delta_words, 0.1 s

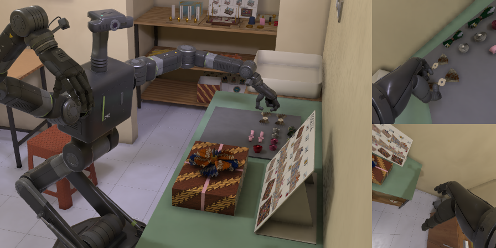R -290 494 1120, 0 100 0, 87 0 -49, 96, tips 15 -12 123, 21 106 124, 4 106 125, -13 107 122, -28 104 102. L 392 933 1990, 0 100 0, -97 0 24, 18, tips 17 -24 106, 17 -69 108, 6 -44 74, -10 -40 66, -21 -39 59. Base. Camera 977, 1 45 89, 100 -1 0

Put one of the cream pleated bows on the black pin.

R right 0 L left 1 down 5 near 1 tipaway 0t500501500i500500500m499500500r500500499l500500500 B500500500
